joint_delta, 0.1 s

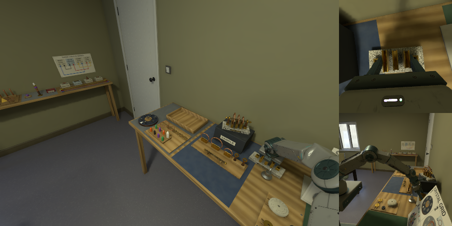R joints 6 57 24 74 123 -34 61, 793 49 54, 48 -13 -87, -26 -97 0, 72. Torso joints 515. Base. Camera -7 205 728, 66 53 -53, 62 -78 0

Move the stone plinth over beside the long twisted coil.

R506490511501508491490490 B500500500
